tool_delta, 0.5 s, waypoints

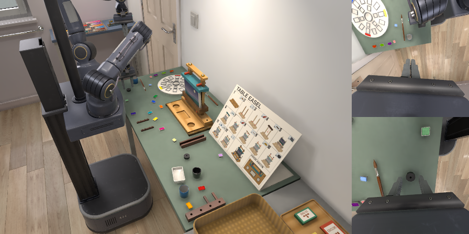R -341 871 1450, 0 100 0, -91 0 -42, 44. L -332 584 1597, 1 100 0, -99 1 -16, 2. Base. Camera 911, -2 62 79, 100 4 0

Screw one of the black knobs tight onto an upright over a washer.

R500500524500500500500 L500500500500501499504 B500500500
